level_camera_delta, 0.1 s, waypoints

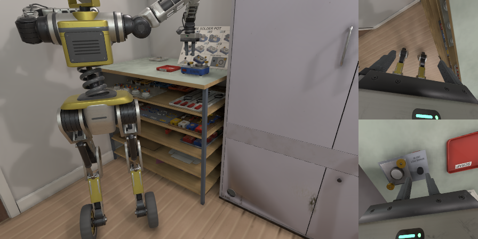R 62 188 1414, 0 100 0, -79 0 61, 36. L -483 153 1369, 0 100 0, 97 0 26, 110. Base. Camera 1156, -1 41 91, 100 3 0

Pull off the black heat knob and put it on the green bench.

R496503504500500500500 L500500500 B500500500
